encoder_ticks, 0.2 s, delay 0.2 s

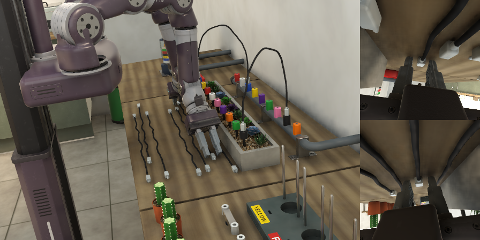R joints -29 73 16 94 -70 44 3, 368 -182 20, 8 -70 -71, 99 13 -1, 27. L joints -7 43 79 49 -73 47 -13, 358 311 20, -2 71 -70, -100 -2 0, 25. Torso joints 834. Base. Camera 133 -1293 589, 13 92 -37, 98 -18 -12
1714,2880,2227,3122,1247,2544,2086,27,1968,2535,2950,2600,1217,2588,1904,25,834,0,0,2048

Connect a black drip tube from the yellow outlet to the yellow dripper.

1713,2884,2227,3118,1248,2544,2086,0,1969,2538,2950,2598,1216,2586,1904,0,834,0,0,2048
